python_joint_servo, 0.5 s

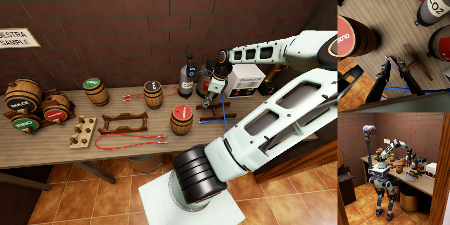R joints -83 -45 -113 111 -44 57 -58, 352 -313 153, 6 8 -99, 74 -67 -1, 23. Torso joints 371. Base. Head -26 52. Camera -12 102 701, 56 -27 -78, -44 -90 0
arm.servo_j([-1.441, -0.793, -1.969, 1.930, -0.761, 0.991, -1.019])
arm.gripper.move(0.023)
torso.move(0.371)
base.move(0.000, 0.000, 0.000)
head.move(-0.450, 0.900)

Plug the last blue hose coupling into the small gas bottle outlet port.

arm.servo_j([-1.542, -0.856, -2.082, 2.107, -1.036, 0.864, -1.146])
head.move(-0.448, 0.899)
